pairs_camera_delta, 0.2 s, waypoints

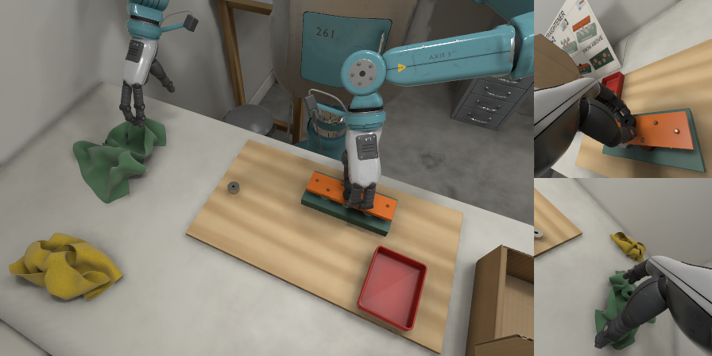R -250 -165 688, 4 56 82, -44 75 -49, 96, tips 15 -12 123, 21 106 124, 4 106 125. L 161 28 593, 4 56 83, -13 -82 56, 20, tips 14 -29 124, 21 -65 125, 4 -64 124. Base. Camera 592, -5 -56 -83

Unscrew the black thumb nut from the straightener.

R: position x=+0 y=+0 z=+0 rotation rx=+0.0 ry=+0.1 rz=-0.1 | L: position x=+1 y=+1 z=-1 rotation rx=-1.5 ry=-15.7 rz=-24.0 grip=-15 thumb thumb_x=+2 thumb_y=-14 thumb_z=-4 index index_x=-1 index_y=+10 index_z=-3 middle middle_x=+0 middle_y=+2 middle_z=-1 | base forward=+0 left=+0 turn_left=+0.0
